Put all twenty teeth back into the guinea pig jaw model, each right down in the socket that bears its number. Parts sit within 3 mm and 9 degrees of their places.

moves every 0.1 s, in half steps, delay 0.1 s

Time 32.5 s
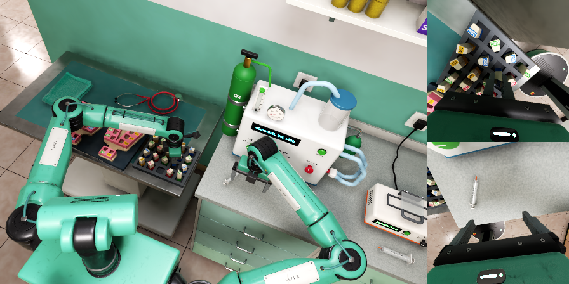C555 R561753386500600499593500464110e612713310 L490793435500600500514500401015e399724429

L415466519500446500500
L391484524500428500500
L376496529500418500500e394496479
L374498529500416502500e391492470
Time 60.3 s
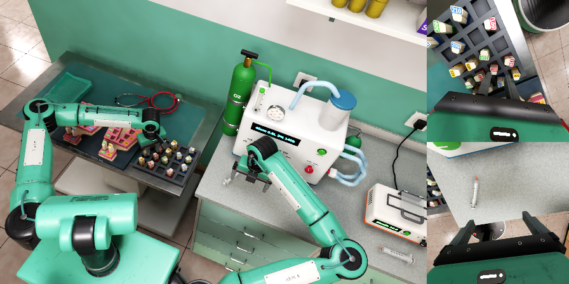C555 R561753386500600499593500464110e613712310 L469795442499600500412500452030e377727427

L504510498500502498500e510504503
L498506498e506504501
L498502500500500500500e500506500
L498500500
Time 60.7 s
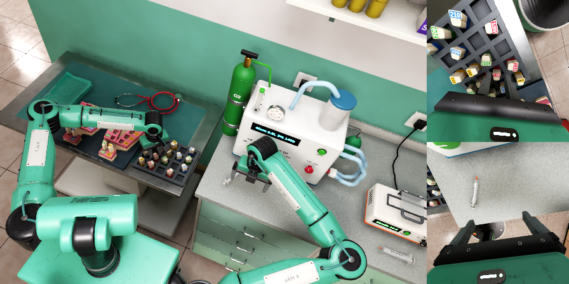C555 R560753386500600499593500464110e612713310 L470797442500600500411500454030e379729427

hold
hold
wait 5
L500504500500498500500
L502508500500496500500
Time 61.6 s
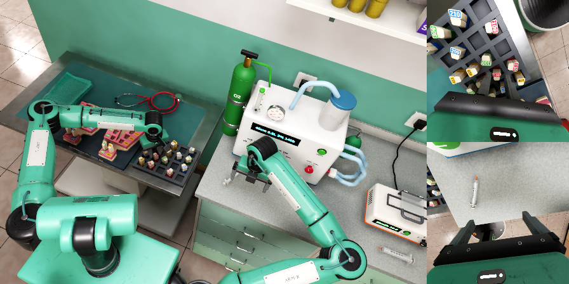C555 R560753386500600499593500464110e612713310 L470798442500600500412500453030e379729427

L502510500
L502510500
L500516498
L498522498
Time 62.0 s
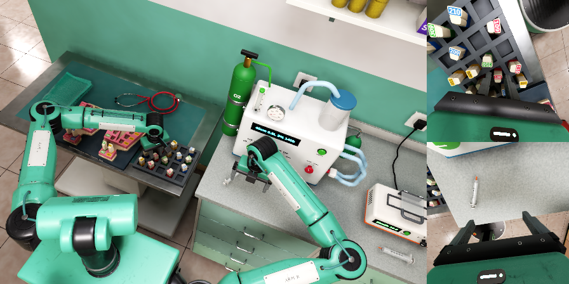C555 R560753386500600499593500464110e612713310 L471800442500600500412500452030e380730427

L498520498
L498512500
L498504500
hold
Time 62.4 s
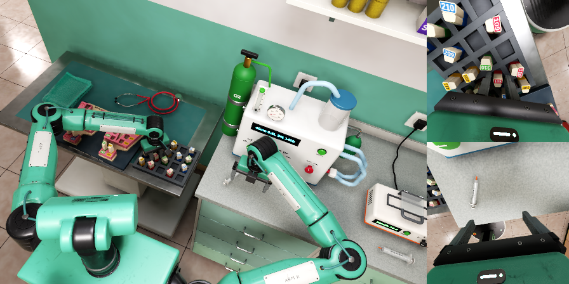C555 R560753386500600499593500464110e612713310 L471804442500600500412500452030e380733427

hold
L498498498502500500485
hold
hold
hold
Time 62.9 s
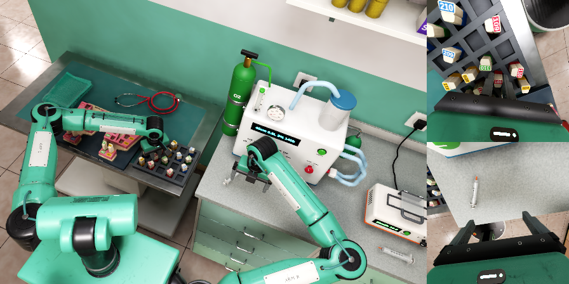C555 R560753386500600499593500464110e612713310 L471804442500600500412500452020e380733427

L500496500
L500488500
L498476500
L490452501500494500500
L479432506500488500500
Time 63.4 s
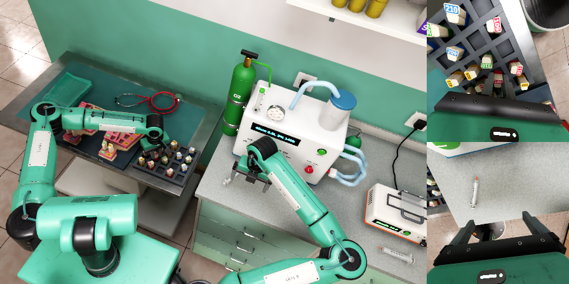C555 R561753386500600499593500464110e612713310 L470799442500600501413500450020e379730427

Re500500502 L458436516500474500500e465468492
L435454527498458500500e443474484
L409476539498442500500e428490478
L391492545500430500500e421502471
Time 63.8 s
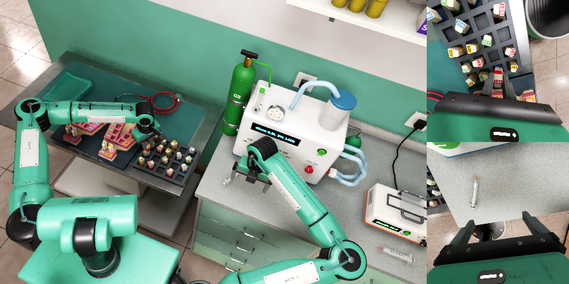C555 R561753386500600499593500464110e612713310 L456789448500600500432500427020e367725424

L380500547502424500500e417502465
L380502550500424502500e425504464
L382496552500424502500e432500462
L380496551500422502500e436500461
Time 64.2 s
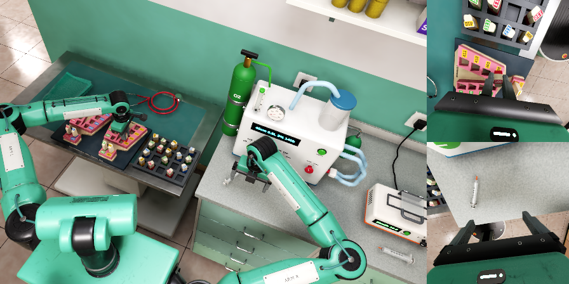C555 R560753386500600499593500464110e612713310 L433789458500600500477500403020e353725417

L380498550502422500500e442504462
L378498549502422502500e448504462
L380498550500424502500e461500470
L380498550500422502500
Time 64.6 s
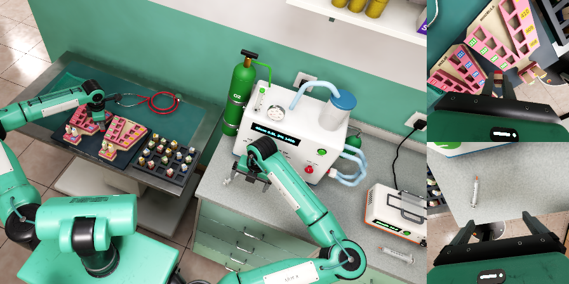C555 R560753386500600499593500464110e612713310 L407789470500600500536500407020e339726408

L391498545502428500500
L399500541502436500500
L420504532500450502500
L450508521500466502500
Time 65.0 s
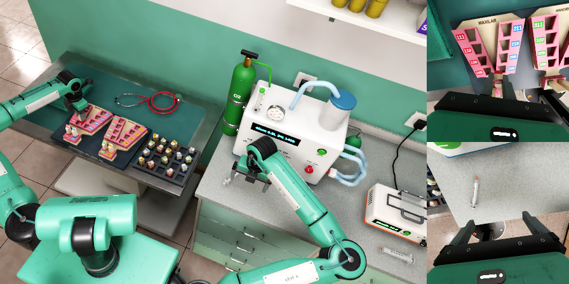C555 R560753386500600499593500464110e612713310 L381789480500600499580499440020e332727402

L475510511502482502500
L492510503502494500500
L498508498
L500506496500500500500
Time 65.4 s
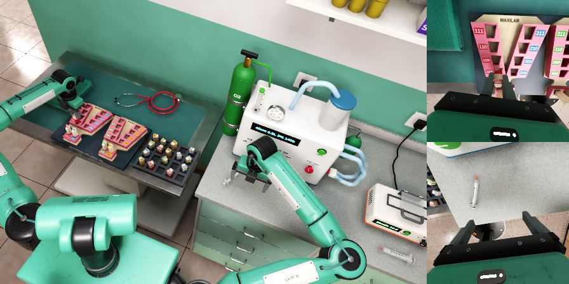C555 R560753386500600499593500464110e612713310 L378792482500600500585500448020e331728402

hold
hold
L500498498
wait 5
L502496498
hold
L502496498
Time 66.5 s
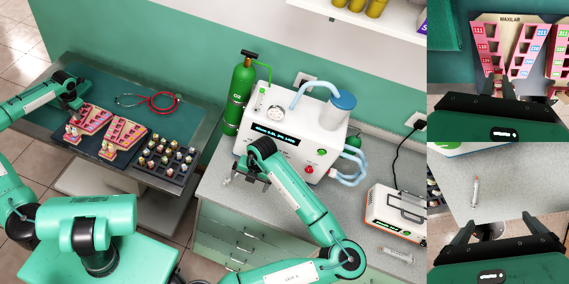C555 R560753386500600499593500464110e612713310 L378793482500600500585500448020e331728402

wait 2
L500500496
L502504496502500500500
L502508498
L500508498
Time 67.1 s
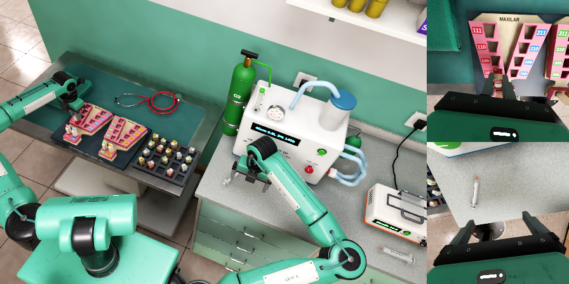C555 R560753386500600499593500464110e612713310 L378794482500600501585500448020e331728402

L500508498
L500508498
L500510498e505498509
L500512498
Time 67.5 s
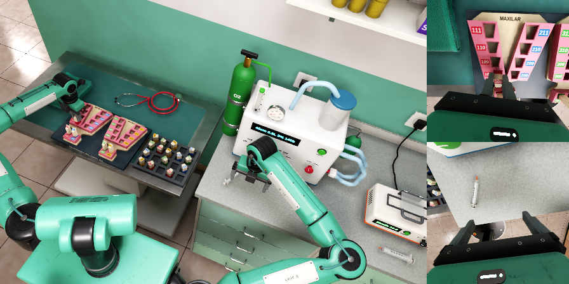C555 R560753386500600499593500464110e612713310 L378796482500600501585501448020e331729402

L500512498
L502512496
L502514496
L500514498
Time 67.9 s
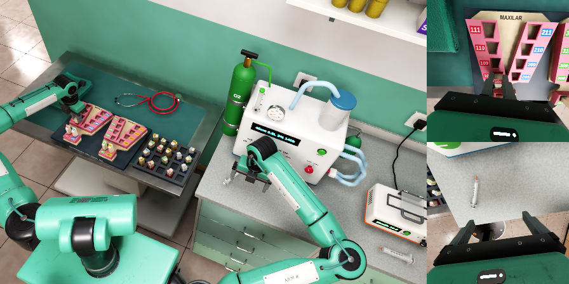C555 R560753386500600499593500464110e612713310 L378798482500600501585501448020e332729402

L500510498
hold
hold
L500504496500500500513
hold
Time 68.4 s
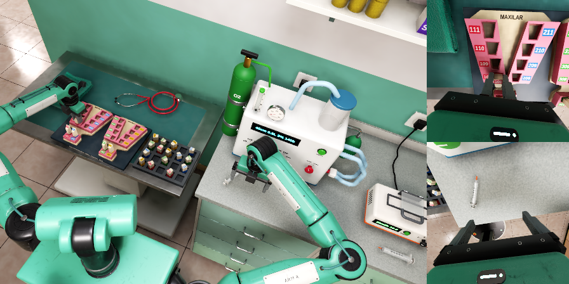C555 R560753386500600499593500464110e612713310 L378799482500600501585501448020e332729402

L502498498
L500490498
L500482498
L500476496
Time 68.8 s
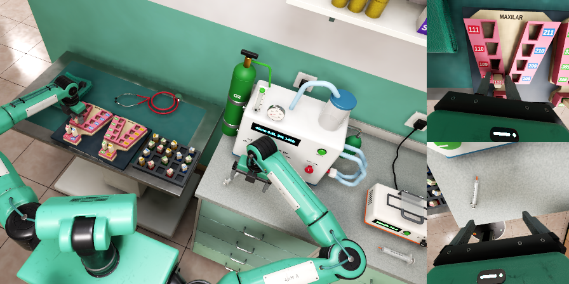C555 R560753386500600499593500464110e612713310 L378799482500600501585501448033e332729402

L504460496500504500500
L509446495500508500500
L524454486500520500500
L543472474500534500500
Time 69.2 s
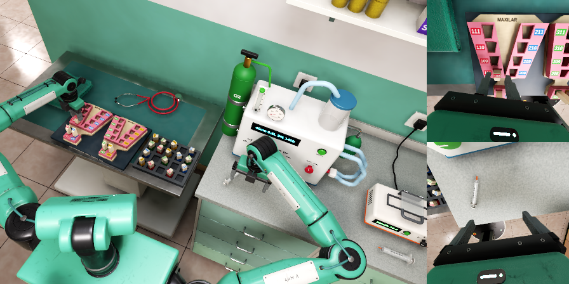C555 R560753386500600499593500464110e612713310 L379791482500600501584500445033e331728401

L564488465500552500500e511490509
L581494456500566500500
L592496449500576500500
L597498444500582500500
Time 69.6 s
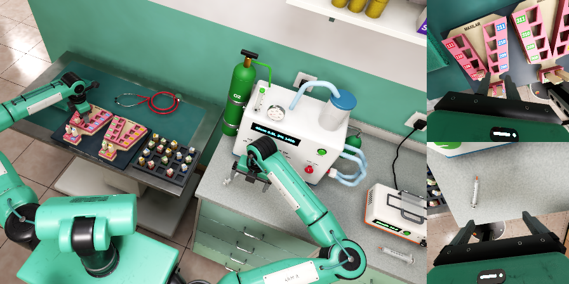C555 R560753386500600499593500464110e612713310 L392788475500600501557501418033e332726403

L599498444498582500500
L599498444498582500500e541492533
L600500444498584498500
L599498444500582498500
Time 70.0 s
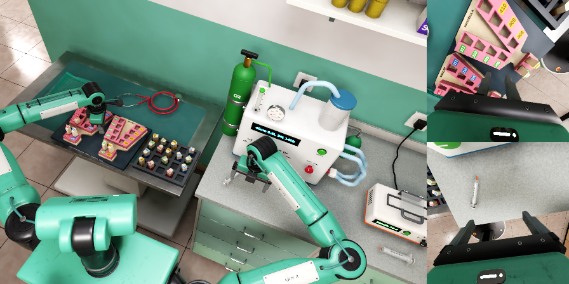C555 R560753386500600499593500464110e612713310 L417788461500600501490501401033e341725410

L599498444500582498500
L599498444500584500500e562496539
L599498444500584500500e570492540
L600498444498584500500
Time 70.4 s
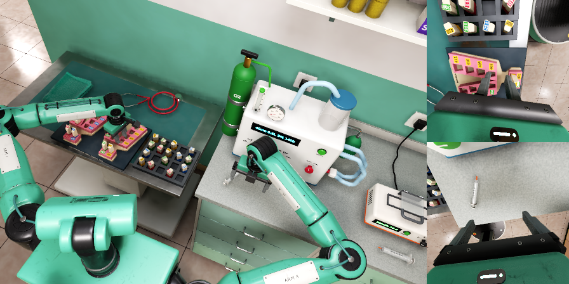C555 R560753386500600499593500464110e612713310 L438788449500600501432500427033e354724418

L598498446498582498500
L596498446500582498500
L596498446500582498500e585498529
Re500500502 L596500446500582500500e592498528
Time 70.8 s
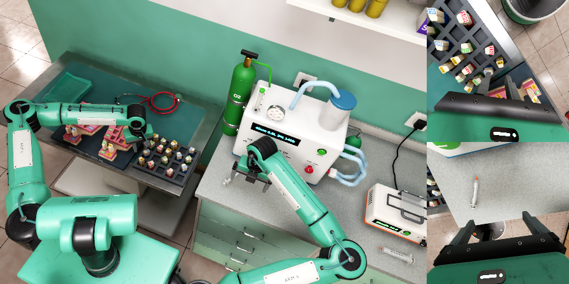C555 R560753386500600499593500464110e612714310 L460788438500600500402500481033e371725425

L594508446500580500500e592508524
Re500496502 L588520449500574498500e589512518
L571532459500560498500e575520512
L554532470500546500500e557524508
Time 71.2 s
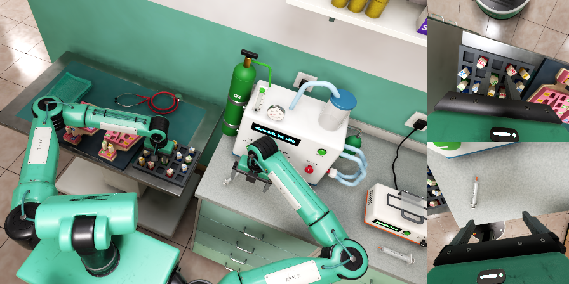C555 R560753386500600499593500464110e612712310 L481791427500600500408500539033e390727429

L532524481500530498500e538514504
L513524489500514498500
L502512496500504498500
L498508498
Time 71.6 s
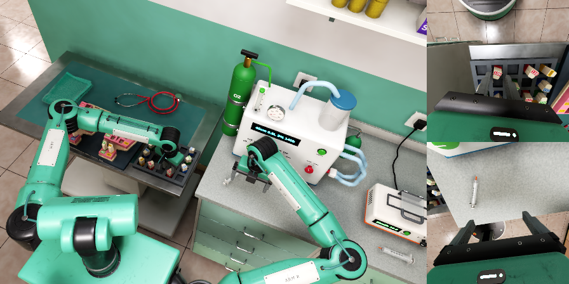C555 R561753386500600499593500464110e612713310 L487797423500600500417500556033e395729429

hold
L498500500500500500500
hold
hold
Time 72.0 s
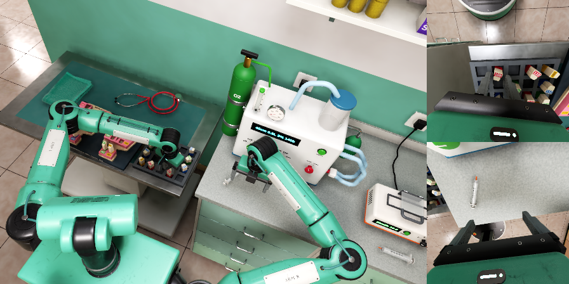C555 R561753386500600499593500464110e612713310 L487798423500600500417500556033e395730429

hold
hold
hold
L496498500
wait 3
L496504498
L496510498
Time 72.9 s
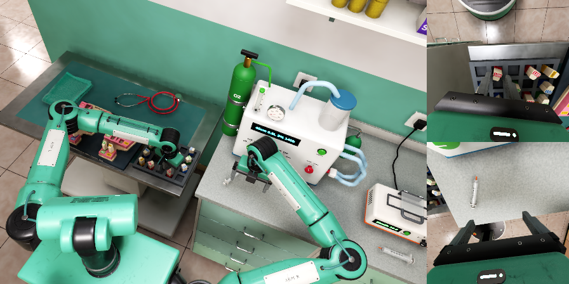C555 R561753386500600499593500464110e612713310 L487798423500600500417500556033e395730429

L496520498
L498526498
L498524498
L498514498
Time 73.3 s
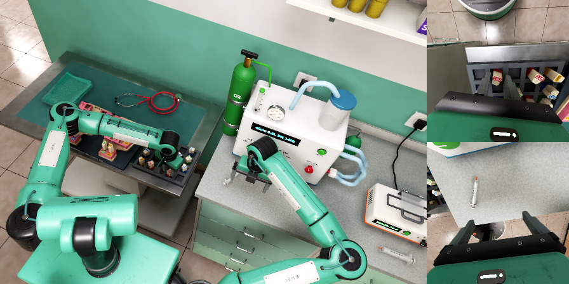C555 R561753386500600499593500464110e612713310 L487803423500600500417500556033e395733429

L498504500
L498500500
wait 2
L498498500500500500485
hold
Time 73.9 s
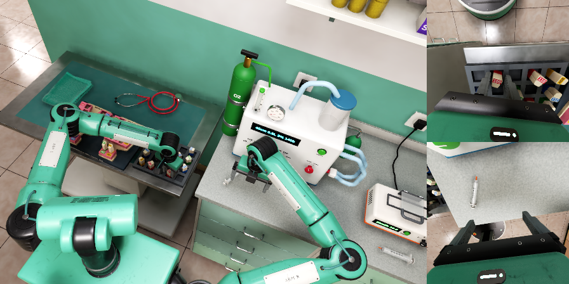C555 R561753386500600499593500464110e612713310 L486804423500600500417500556033e395733429

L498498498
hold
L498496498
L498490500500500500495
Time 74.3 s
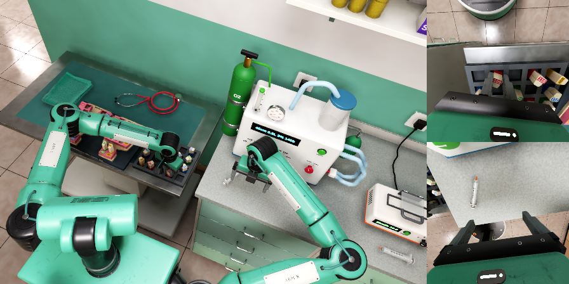C555 R561753386500600499593500464110e612713310 L486804423500600500417500556022e395733429

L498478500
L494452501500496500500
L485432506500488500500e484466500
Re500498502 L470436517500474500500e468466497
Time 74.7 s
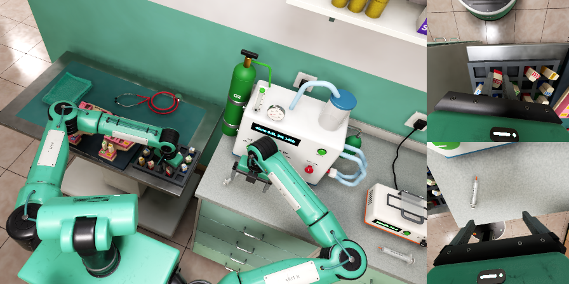C555 R561753386500600499593500464110e612712310 L485795424500600500415500552022e393729429

L453454529500458500500e450474495
L433476541500440500500e435490491
L418490548500426500505e425496486
L412498553500420500500e421500484
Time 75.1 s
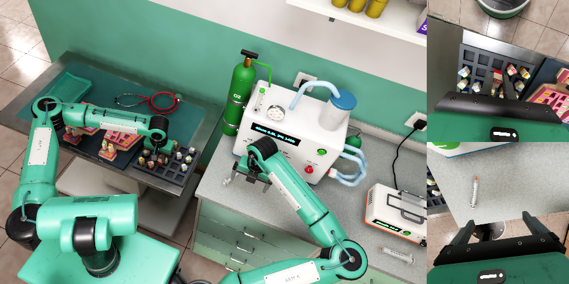C555 R561753386500600499593500464110e612713310 L472789432500600500401500512022e379725427

Re500502504 L410498555500416502500e424502482
L409498557500416502500e426498476
Re500506504 L410502555500416502500e432504475
L409496557500416500500e435500473
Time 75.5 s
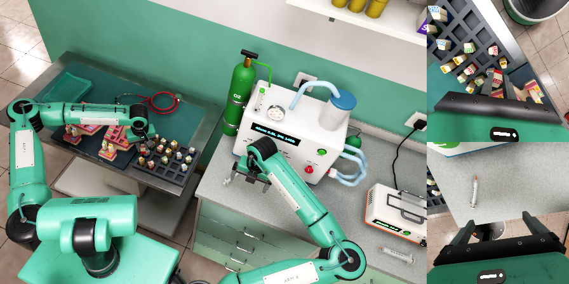C555 R561753386500600499593500464110e612713310 L452789445500600500414500450022e362725422

L410498555502416500500
L410500553500416502500
L410498555500416502500
L412498555502416502500
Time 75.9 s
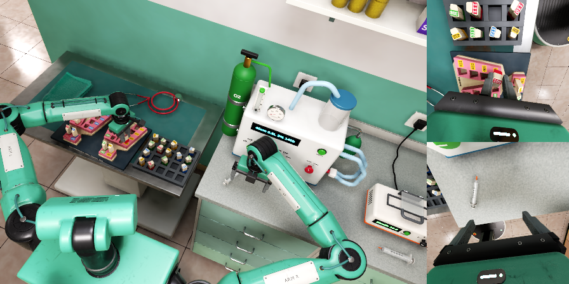C555 R560753386500600499593500464110e612713310 L432789457500600500461500408022e349726415

L412498555502416502500e466496478
L412498555500418500500
L412498555500416500500
L410498555500416502500
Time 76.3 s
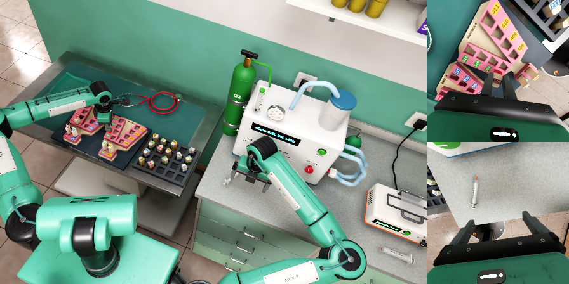C555 R560753386500600499593500464110e612713310 L415788468501600500516500401022e343725411

L410498555502416502500
L410498553502416502500e487500491
L414498551502418500500e494494495
L420498548502424500500
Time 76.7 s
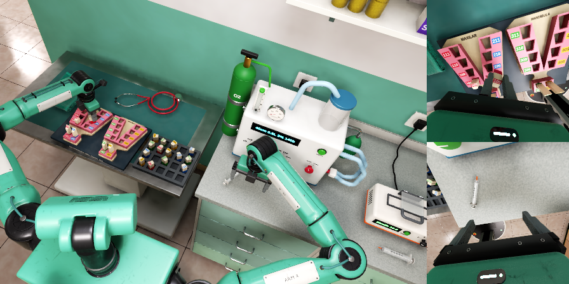C555 R560753386500600499593500464110e612713310 L395788481500600500572500431022e338726408

L429498545502434502500
L448500533500452502500
L466508520500466500500
L483512508502482500500
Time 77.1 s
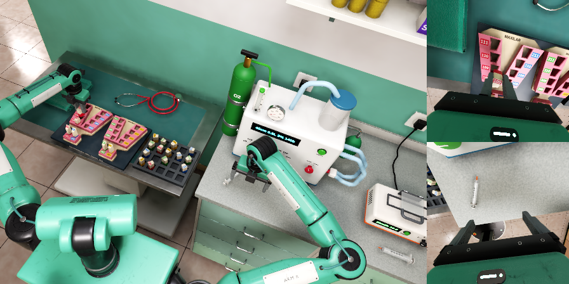C555 R560753386500600499593500464110e612713310 L381790490500600499596499472022e338727407

L494512501502494500500
L498508498
L500506498
hold
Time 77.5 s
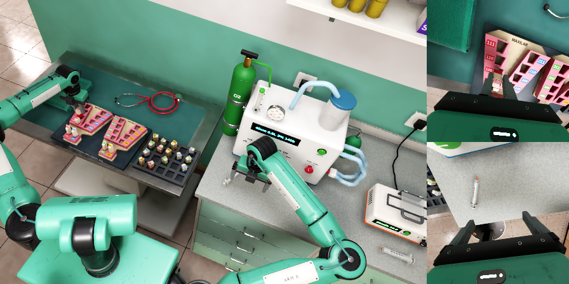C555 R560753386500600499593500464110e612713310 L380792490500600500597500475022e338728407

hold
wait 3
L502496496
hold
hold
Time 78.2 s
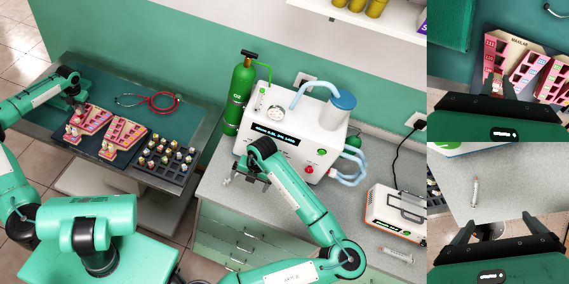C555 R560753386500600499593500464110e612713310 L380792490500600500597500474022e338728407

L502498498
hold
L500498498500498500500
L500502498500496502500
L502506498498494502500
L502508498498494502500
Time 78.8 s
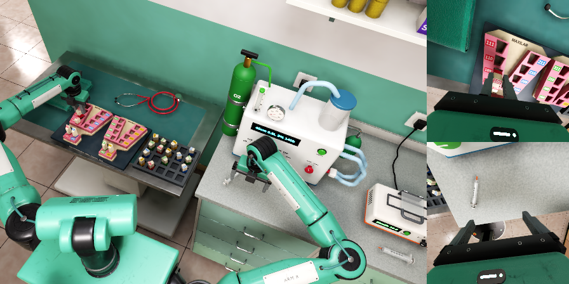C555 R560753386500600499593500464110e612713310 L380793490500600500597500476022e338728408

L500508498
L500508498
L500508498
L500510498
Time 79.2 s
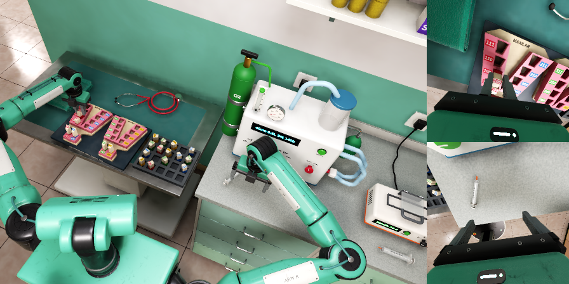C555 R560753386500600499593500464110e612713310 L380795490499600499598501479022e339729408

L500512498
L500514498
L500516498
L500516498
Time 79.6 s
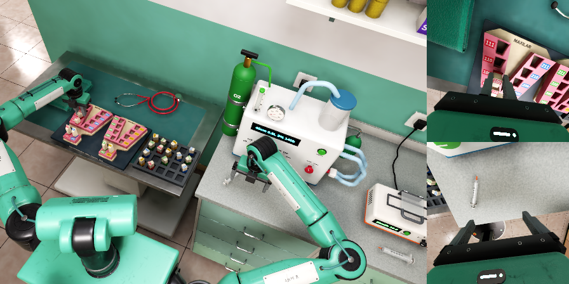C555 R560753386500600499593500464110e612713310 L380797490499600499598501479022e339729408

L500514498
hold
hold
hold
L500508498500500500511
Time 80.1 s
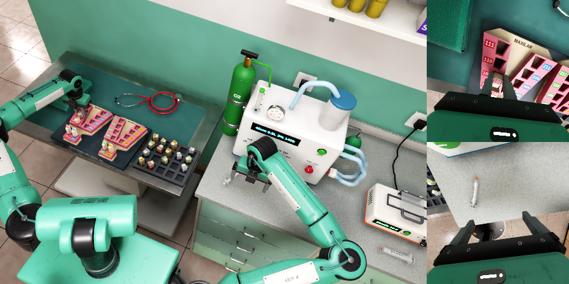C555 R560753386500600499593500464110e612713311 L380798490499600499598501479022e339730409

L500506498
L500502498
L500490496
L500480496
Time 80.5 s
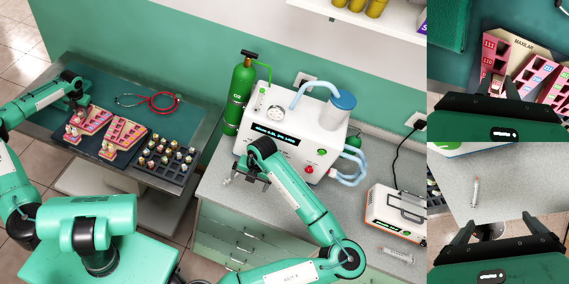C555 R560753386500600499593500464110e612713311 L380799491499600499598500479033e339730409

L500474498
L504460496500504500500e502484502
L509448495500510500500e502478500
L518458486500522500500e502482500
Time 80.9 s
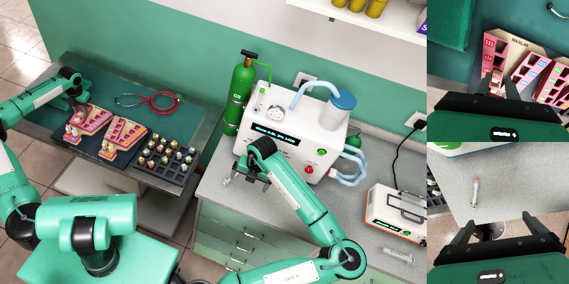C555 R560753386500600499593500464110e612712310 L381791490499600499597500475033e339727408

L531478477500538500500
L546490467500556500500
L557496460500572498500
L563500454500580498500
